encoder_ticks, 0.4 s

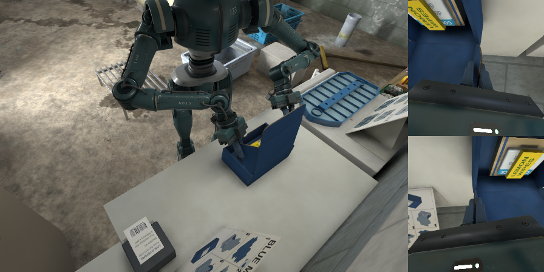R joints 67 35 -76 103 48 -66 39, 550 -73 152, 53 26 -80, -49 87 -4, 3. L joints 42 50 -61 127 13 -76 65, 495 181 158, 79 -3 -61, 7 100 4, 12. Torso joints 479. Base. Camera 924 -399 802, -58 27 -77, 37 93 4
2809,2447,1178,3219,2589,1298,2495,3,2526,2616,1349,3491,2194,1183,2783,12,479,0,0,2048

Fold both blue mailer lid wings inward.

2767,2344,1178,3236,2393,1120,2833,4,2495,2396,1288,3406,1880,899,2981,12,479,0,0,2048
